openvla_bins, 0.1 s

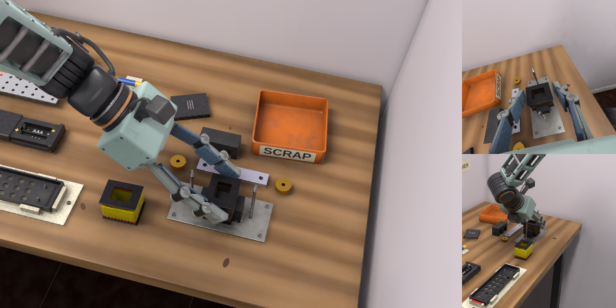R -17 51 802, 69 58 43, -24 75 -61, 66. Camera 727, 6 -61 -79

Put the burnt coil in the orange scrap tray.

128 129 128 128 128 128 122
